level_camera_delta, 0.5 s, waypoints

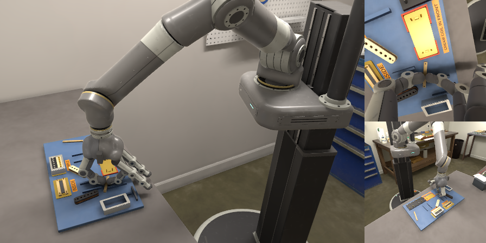R -201 667 762, 0 100 0, 100 0 6, 0, tips 0 -13 158, 30 121 160, 0 10 161, -30 125 157. Base. Camera 1566, 2 51 86, 100 -4 0

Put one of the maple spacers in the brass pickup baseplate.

R500493500500500500501t500502498i500495504m500495497r500486511 B500500500
